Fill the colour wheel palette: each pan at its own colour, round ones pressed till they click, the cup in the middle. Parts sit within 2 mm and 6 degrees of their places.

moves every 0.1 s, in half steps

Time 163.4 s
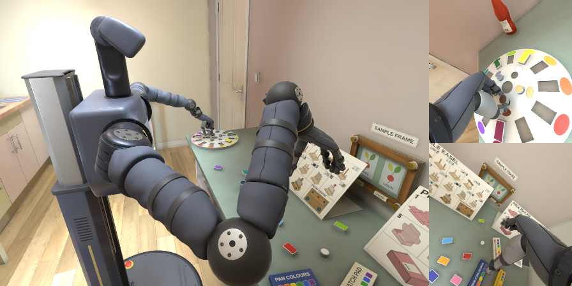C524 R557579386500600500597500524096t515488623i521606624m504606625r487607622l472604602e504573317 L485640605500600500408500462010t515471624i515437626m507455563r490457556l478458551e397562562

L495510509
L497504501
hold
hold
L500502500
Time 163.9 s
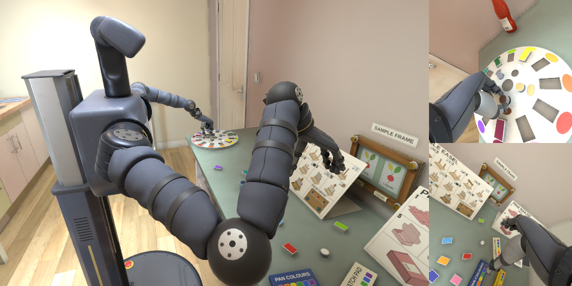C524 R557580386500600500597500524096t515488623i521606624m504606625r487607622l472604602e504573317 L484642605500600500408500462010t515471624i515437626m507455563r490457556l478458551e397562562

L502506501
L502510501
L500512500
L500508500
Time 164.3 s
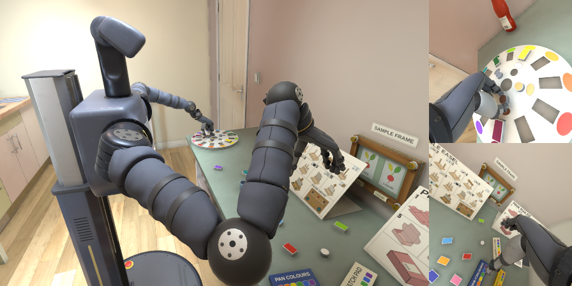C524 R557580386500600500597500524096t515488623i521606624m504606625r487607622l472604602e504573317 L485644605500600500408500462010t515471624i515437626m507455563r490457556l478458551e398563562

hold
L500500500
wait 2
Lt501492498i501508498
Lt500499500i500501500
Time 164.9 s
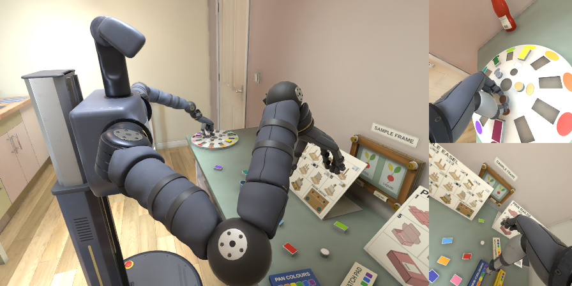C524 R557580386500600500597500524096t515488623i521606624m504606625r487607622l472604602e504573317 L485644605500600500408500462010t515471624i515437626m507455563r490457556l478458551e399563562

Lt500502500i500499500
Lt500503500i500497500
L500488500t500503500i500496500
L502474501t500507500i500491500m500500502r500501502l500501501
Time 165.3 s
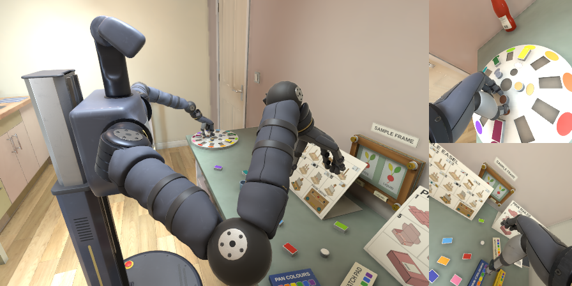C524 R557580386500600500597500524096t515488623i521606624m504606625r487607622l472604602e504573317 L485643605500600500408500462015t515474625i515434626m507455563r490457556l478458551e398562562

L517472507i500491499m500499504r500503503l500500503
L531482514i500494499m500502507r500502506l500501504
L533496515i500498500m499502508r500501504
L525506512m499501506r500500503l501502504
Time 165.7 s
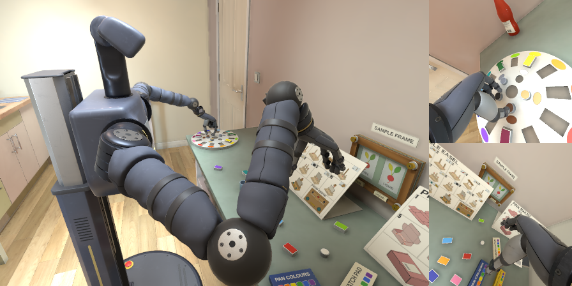C524 R557579386500600500597500524096t515488623i521606624m504606625r487607622l472604602e504573317 L489639607500600500408500462024t515480625i515426625m507456569r490460561l478459555e402563563

L512512508i500501500m500500504r500500502
L501516503r500500502l501501503
L498520499m500500501r500500502
L500524500r500500502
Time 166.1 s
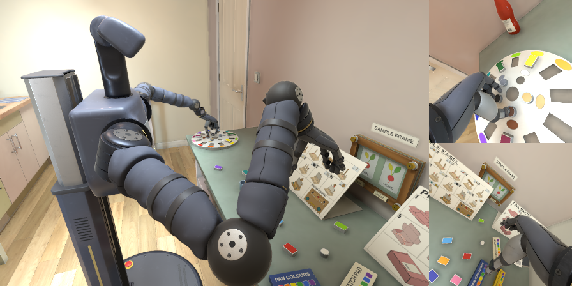C524 R557579385500600500597500524096t515488623i521606624m504606625r487607622l472604602e504573317 L491641609500600500408500461024t515481624i515426626m506457574r490460564l479461559e405563564

L500534500l500500501
L498540499r500500501
L496542501t501498500
hold
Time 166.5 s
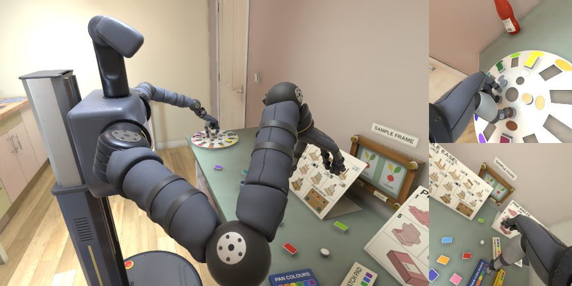C524 R557580385500600501597500524096t515488623i521606624m504606625r487607622l472604602e504573317 L492642609500600500408500461026t514482624i515426626m506457574r490460566l479461560e407564564

Lt502497501
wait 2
L496538499501502498500t503497501
Lt503496501
hold
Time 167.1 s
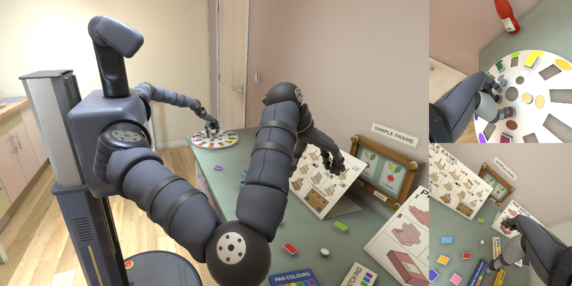C524 R557580385500600501597500524096t515488623i521606624m504606625r487607622l472604602e504573317 L492642609499600500408499461025t514481624i515426626m506457574r490460566l479461560e407564564

Re501500498 Le506496502
hold
Lt504496501
Re501500498 L496540501e504496501
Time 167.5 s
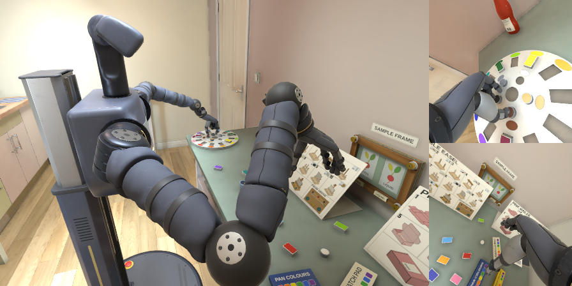C524 R557580385500600501597500524096t515488623i521606624m504606625r487607622l472604602e504573317 L492642609499600500408499462025t514481624i515426626m506457574r490460566l479461560e408563564

Le505496504
hold
Lt505494500
hold
Lt505493500
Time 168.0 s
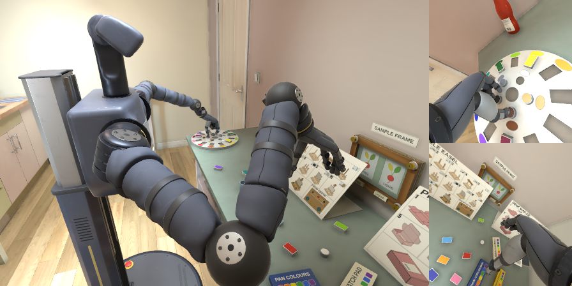C524 R557579384500600501597500524096t515488623i521606624m504606625r487607622l472604602e504573317 L492642609499600500408499462025t514482625i515426626m506457574r490460566l479461560e409562564

Lt505493500
L493538496501500496500
L490532493502500494500t505493500
L489522490t506493500
L493506489502502494500
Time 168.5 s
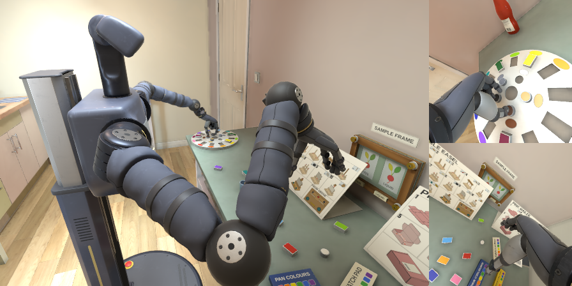C524 R557579385500600500597500524096t515488623i521606624m504606625r487607622l472604602e504573317 L491642608500600500408500462021t513478624i515426626m506457574r490460566l479461560e406562564

L499496477
L507492454501504496500t506501501
L511492428501506498500t502503500
L514494406501506498500t497505500
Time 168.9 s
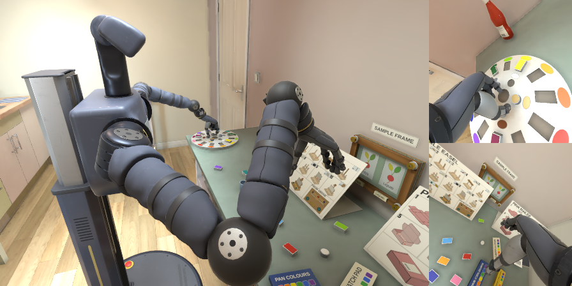C524 R557579386500600500597500524096t515488623i521606624m504606625r487607622l472604602e504573317 L492640599501600501406501465019t520476625i515426626m506457574r490460566l479461560e400563563

L516498392500504500500t495504500
L517500388500504500500t496503500
L520500387500506500500
L517500388498506499500
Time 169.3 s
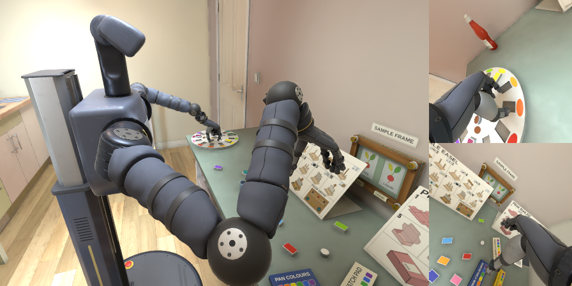C524 R557579386500600500597500524096t515488623i521606624m504606625r487607622l472604602e504573317 L495640575501600501405502468023t516480625i515426626m506457574r490460566l479461560e397563562

L517502388498506499500
L517502388500506500500
L519502389500506500500
L519502389500506500500
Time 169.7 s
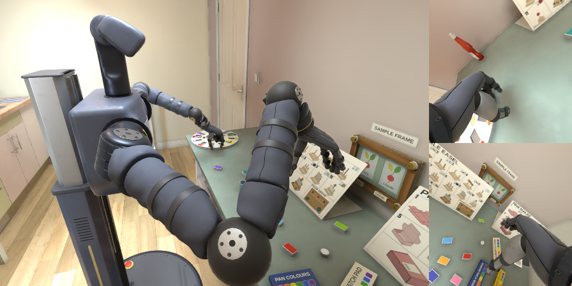C524 R557579386500600500597500524096t515488623i521606624m504606625r487607622l472604602e504573317 L498640551502600501404502473024t515480625i515426626m506457574r490460566l479461560e401562563

L518502386
L518500386498504499500
L517500388498506499500e582496507
L517502388499506502500e596492504
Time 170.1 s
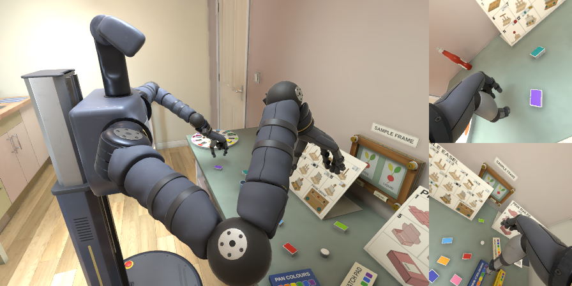C524 R557579386500600500597500524096t515488623i521606624m504606625r487607622l472604602e504573317 L502640526502600501403502476024t515480625i515426626m506457574r490460566l479461560e416562564

L519500389500506500500
L519502389500506500500
L517502388500506500500
L517502388499506502500e622510466
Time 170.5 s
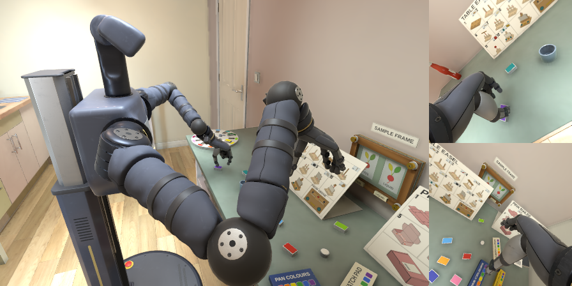C524 R557579386500600500597500524096t515488623i521606624m504606625r487607622l472604602e504573317 L506640502502600501402502481024t515480625i515426626m506457574r490460566l479461560e440564561

L517500388500506500500e622514453
L517500388500506500500e620516442
L518500386500506500500e615522430
L517500388500506500500e607520423
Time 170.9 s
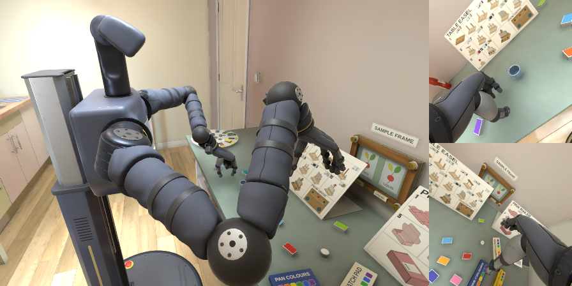C524 R557580386500600500597500524096t515488623i521606624m504606625r487607622l472604602e504573317 L509641478502600501401502485024t515480625i515426626m506457574r490460566l479461560e465567549

L517500388500506500500e597522416
L517502388500506500500e586526410
L517502388500506500500e577522405
L517502388498506499500e566522399
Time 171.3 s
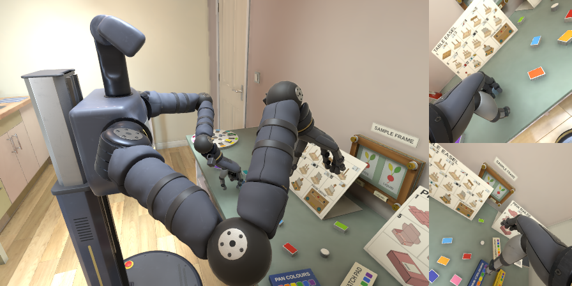C524 R557579386500600500597500524096t515488623i521606624m504606625r487607622l472604602e504573317 L512641454501600501401502489024t515480625i515426626m506457574r490460566l479461560e484572529

L518500386498506499500e558516399
L517500388500506500500e548516396
L517500388500506500500e540516397
L517500388500506500500e531516399
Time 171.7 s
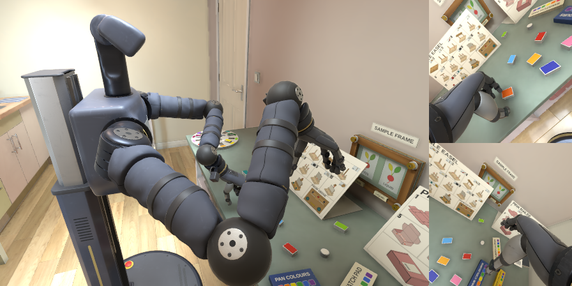C524 R557580386500600500597500524096t515488623i521606624m504606625r487607622l472604602e504573317 L516641429501600501400501493024t515480625i515426626m506457574r490460566l479461560e495576507

L517502388500506500500e518532399
L517506388498506499500e502560404
L515514400498506499500e488576414
L514522416e479574428
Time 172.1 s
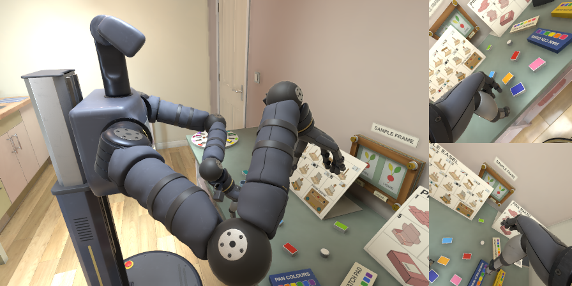C524 R557580385500600500597500524096t515488623i521606624m504606625r487607622l472604602e504573317 L519642406501600501400501498024t515480625i515426626m506457574r490460566l479461560e496586486

L511524440501504498500e477560446
L505522464e483540469
L505518485499502497500e487526487
L504516499e489522501
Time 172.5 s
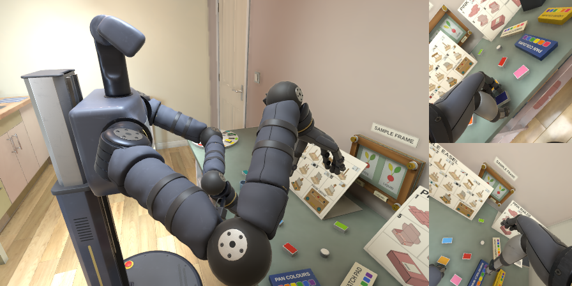C524 R557580385500600500597500524096t515488623i521606624m504606625r487607622l472604602e504573317 L521647397501600501400501500024t515480625i515426626m506457574r490460566l479461560e492596477

L504510506e492516506
hold
hold
hold
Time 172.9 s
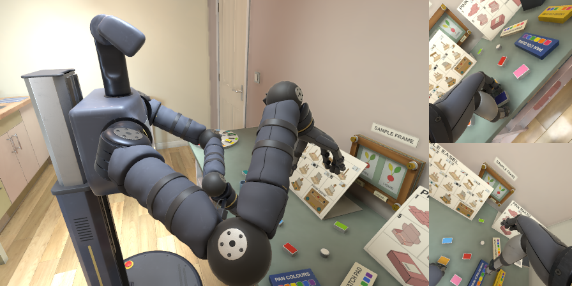C524 R557580386500600500597500524096t515488623i521606624m504606625r487607622l472604602e504573317 L522648397502600501400502500024t515480625i515426626m506457574r490460566l479461560e491598478

L504498506499500502500t500495500i500505500e498506508
L509494511499502504500t500494500e496512513
L508496509t500494500i500506500e493514510
Lt500495500i500506500e491516503
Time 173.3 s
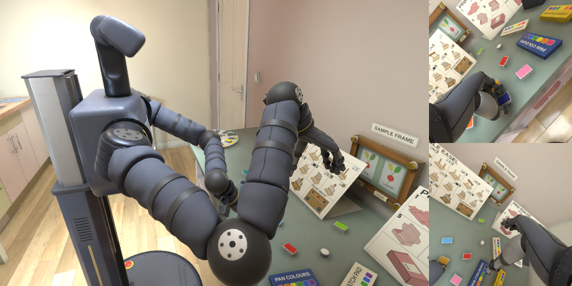C524 R557580386500600500597500524096t515488623i521606624m504606625r487607622l472604602e504573317 L523648398500600500400500501017t516475625i515430626m506457574r490460566l479461560e490600480

Lt500495500i500506500
Lt499495500i500506500
Lt500498499i500503499
Lt500493497i501508497m500500499r500499499l500500499
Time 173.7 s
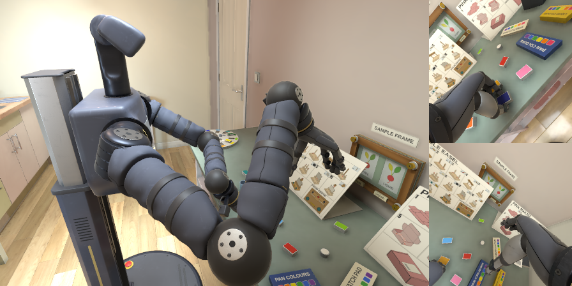C524 R557580386500600500597500524096t515488623i521606624m504606625r487607622l472604602e504573317 L523648398500600500400500501011t515472625i515435626m506457574r490460566l479461560e489601480

Lt501487496i502513496m500500497r500500497l501500497
L499498502t501485496i502514496
L499484504m500500497r500500497l501499497
L497468510500498500500m500500497r500500497
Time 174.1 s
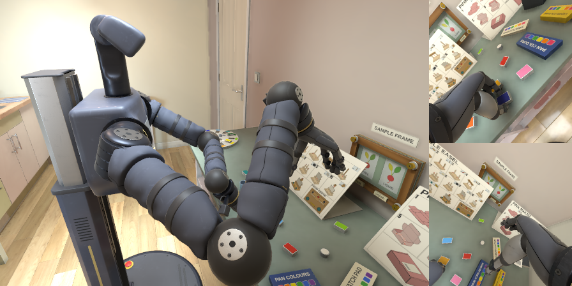C524 R557580385500600500597500524096t515488623i521606624m504606625r487607622l472604602e504573317 L523647399500600500400500501010t515471624i515436625m506457571r490460563l479461557e490601480

L495458530500496500500m500500497r500500497l500500498
L491456554500496500500m500500497r500500497l500500498e511474550
L486464582500496500500e508472578
L482476601500496500500m500500497r500499497l500499498e494484597
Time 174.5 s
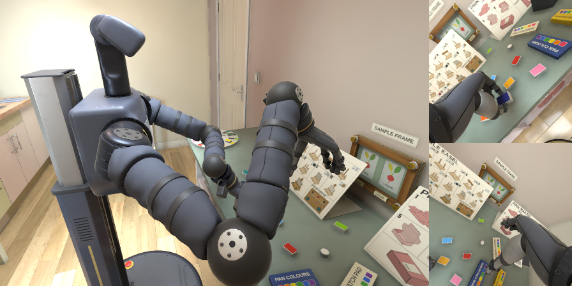C524 R557580385500600500597500524096t515488623i521606624m504606625r487607622l472604602e504573317 L521638409500600500400500498010t515471624i515436625m506456567r490460559l479460554e491596490

L481486611500494500500e481494603
L481490611m500500497l500499498e471494604
L481496610501496503500e462494603
L481500610501496503500t502486496m500499498r499499499l500499499e454492603
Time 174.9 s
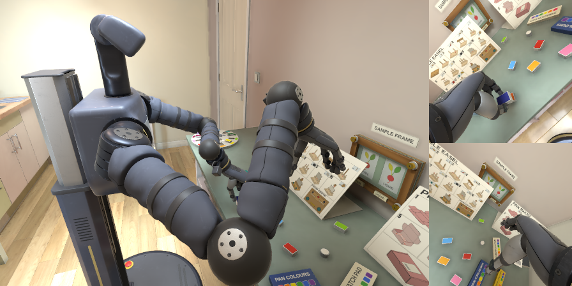C524 R557579386500600500597500524096t515488623i521606624m504606625r487607622l472604602e504573317 L517636433500600500400500495010t515471624i515436625m507456564r490459557l478459552e486595513

L481502611500494500500e446488602
L481500611500494500500e438484602
L481500610t501486496r500498499e427484596
L481500610502496501500e416486591
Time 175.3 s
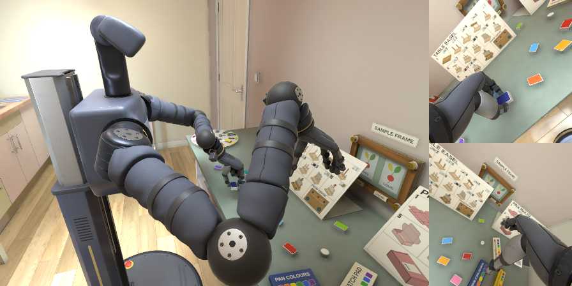C524 R557580386500600500597500524096t515488623i521606624m504606625r487607622l472604602e504573317 L514636454500600500400500491010t516471624i515436625m507455563r490458556l478458551e472592535

L481500610500494500500
L481500610500494500500
L481500611
L479500611501496503500
